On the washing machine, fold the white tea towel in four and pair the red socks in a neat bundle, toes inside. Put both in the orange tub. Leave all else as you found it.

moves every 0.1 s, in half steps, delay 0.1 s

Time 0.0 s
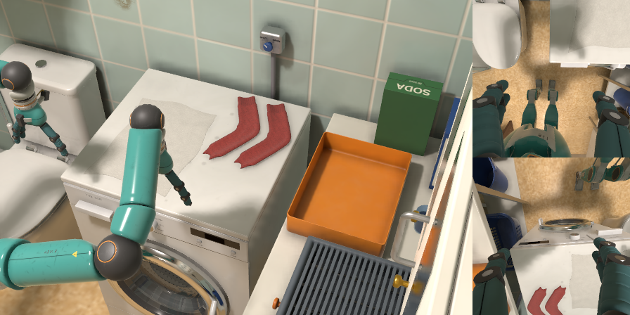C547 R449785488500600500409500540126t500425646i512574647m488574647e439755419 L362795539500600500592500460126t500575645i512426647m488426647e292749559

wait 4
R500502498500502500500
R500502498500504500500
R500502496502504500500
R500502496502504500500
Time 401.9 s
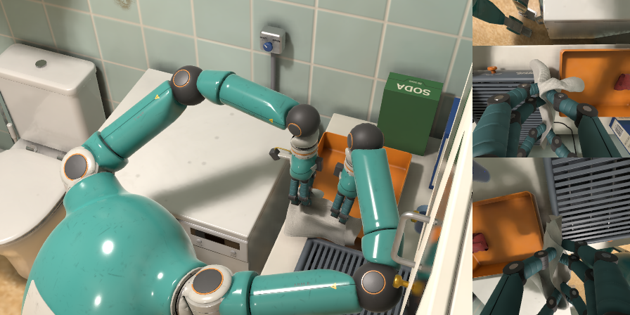C547 R559784472492600504450499413002t500500642i512522644m488515646e563753400 L538784483507600496543500590000t500500644i512482643m488487648e470733524

hold
hold
R498502496488498505500 L498506498481502509500
R495506490477498512500 L493510492459504519500
R495510490473498516500e500492534 L494514494450506526500
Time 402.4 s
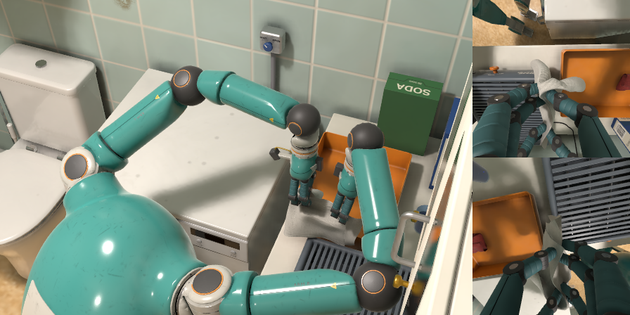C547 R559784471490600501451496413002t500500642i512522644m488515646e563753401 L537785482505599491544506590000t500500644i512482643m488487648e470735525

R495512490471498516500e496484530 L493512492450506526500
R495510488473498514500e494478532 L491512489452506523500
R495508488477498512500e492474525 L491512491457504521500
R498504494486498507500e493480513 L496508496475502512500
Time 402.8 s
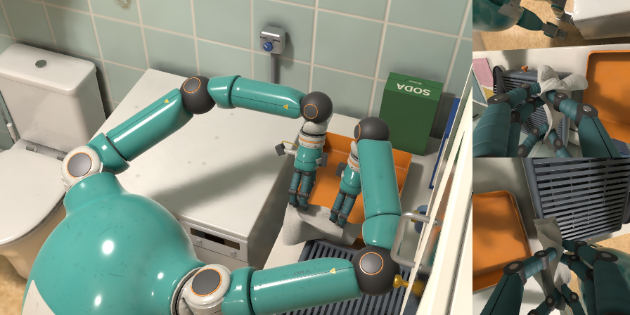C547 R558787468479596481454473415002t500500642i512522644m488516647e563750408 L536787479487589457543544579000t500500644i512482643m488487648e474747530

R500502498 L498506500490502505500
R500500498498500500500 L498502500498500502500
hold
hold
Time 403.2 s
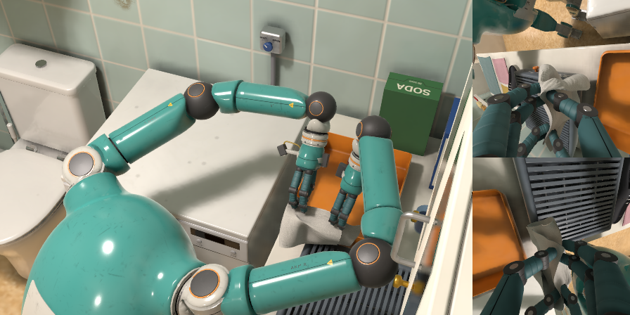C547 R557787467476594474456466417001t500500642i512523645m488516647e562748410 L535787478482583447541555573000t500500644i512482643m488487648e475752531

hold
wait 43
R502520504 L498522502
R505540508 L498542506
R507552514 L503554514
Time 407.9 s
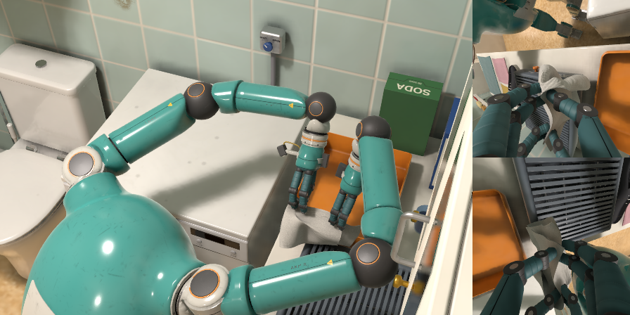C547 R557790467476594474456466417002t500500642i512523645m488516647e562750410 L535790478483583447541555573000t500500644i512482643m488487648e475754533

R510550521500502500500 L508550522
R517542535 L513544535502500500500
R523534546502502500500 L517536547504500500500
R526530554502504498500 L522532555508500497500
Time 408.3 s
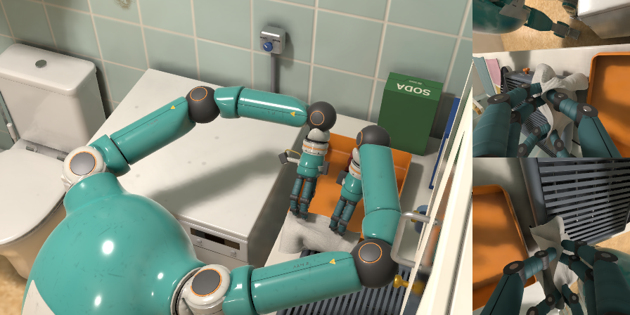C547 R559799473475593474455466417002t500500642i512523645m488516647e563754416 L537799484483583447541555573000t500500644i512482643m488487648e476758534

R528528558e494508557 L524530558510500495500
R528528560504504496500 L524530560512498495500
R530528562506504496500 L526530562514498495500
R530530562508504495500 L526534562516498495500
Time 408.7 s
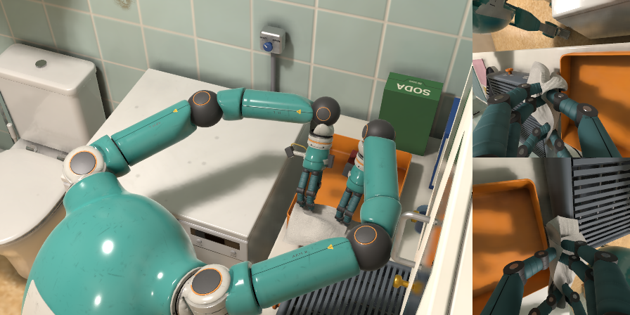C547 R564804484476594476453467418002t500500642i512522645m488516647e562755425 L542804494486587452542549576000t500500644i512482643m488487648e477760532

R530530562510504493500 L526532562518498493500
R528530560509504491500 L526532560519498491500
R528528560509504491500 L526530558519498491500
R528528556510504493500 L524532556521498488500
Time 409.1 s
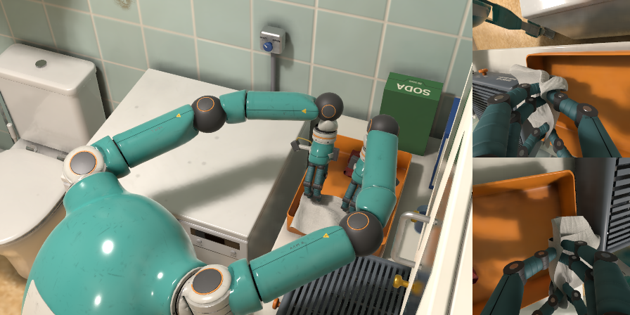C547 R570810497478596482450473418002t500500642i512522645m488516647e560760437 L548810507491592462543538582000t500500644i512482643m488487648e479761529

R526530552508504493500 L522532553519498489500
R521534545506504496500 L517534547515498489500
R519536537504504496500 L515538537511498491500
R516538531 L512540531508500493500
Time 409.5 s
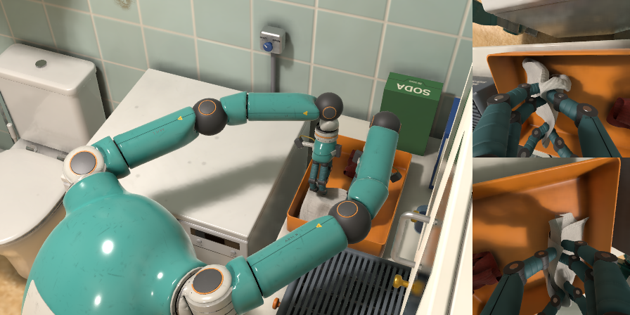C547 R576818508481597487447479418002t500500642i512522644m488516647e555766449 L553818519500597475545523587000t500500644i512482643m488487648e479764530

R514536525504502496500 L510540525506500494500
R511534519 L508538522
R509530515 L505530518
R505520510m500472487 L503522512502500500500
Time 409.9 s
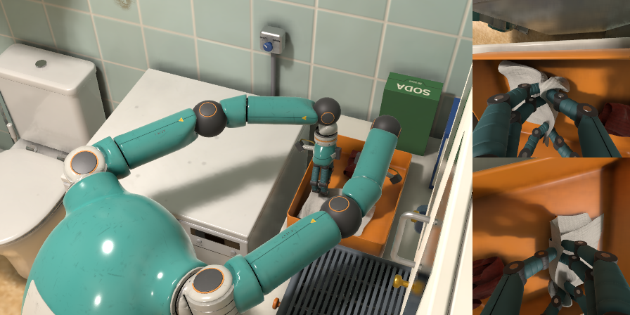C547 R578824513482598489446481418001t500500642i512522644m488516647e553769454 L555824524503597478545519587000t500500644i512482643m488488648e479767531

hold
Ri500485495
hold
R502498504 L500502502502498500500
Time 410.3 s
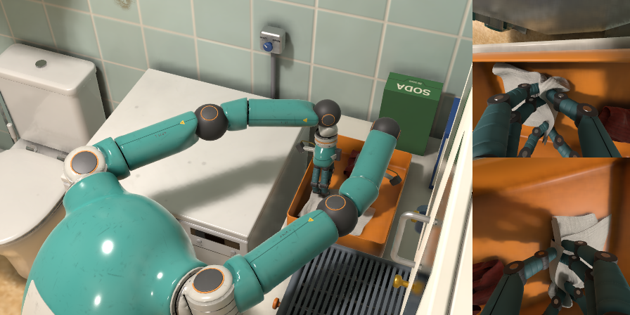C547 R578826514482598489445481418001t500500642i512522645m488516647e552770456 L556826525503597478545518587000t500500644i512482643m488488648e479768530

R507482508508498495500e507480489 L502486506510496499500
R509464513513496491500 L505466510520494497500
R511450513517496487500 L507452510526492494500
R511444517521494484500 L509446511529490492500
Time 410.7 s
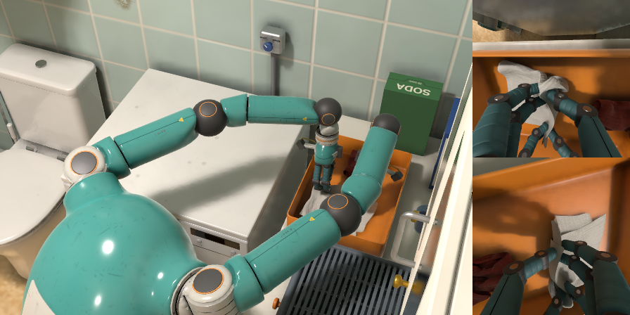C547 R579821516486599495447488416001t500500642i512522644m488516647e553767453 L557822526506599487543509590000t500500644i512482643m488488648e479765530

R513446517527496484500 L511446513535490489500
R513446519533496482500 L511448515541492485500
R513450517537496479500 L511452513545494481500
R511452515540498477500e527476422 L509456515549494478500i500512496e481434487
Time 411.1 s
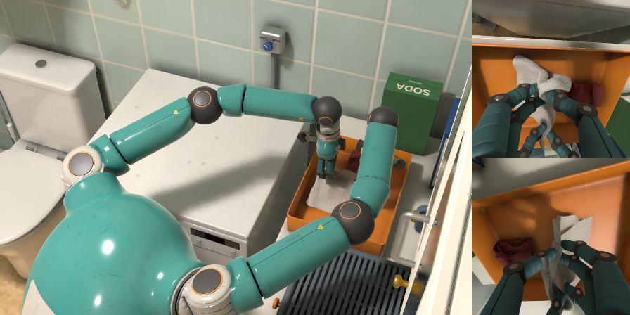C547 R583809520500598518450516415001t500500642i512522644m488515647e559759439 L560809530517597519536476590000t500500644i512482643m488487648e476751529

R511462515542498477500e522482420 L509462515553494478500e486442477
R511468515542496477500t500523484 L509470515555494478500
R511476517541494479500 L509480515553496478500t500474482
R509482517537494483500 L509486517547496481500m500532484
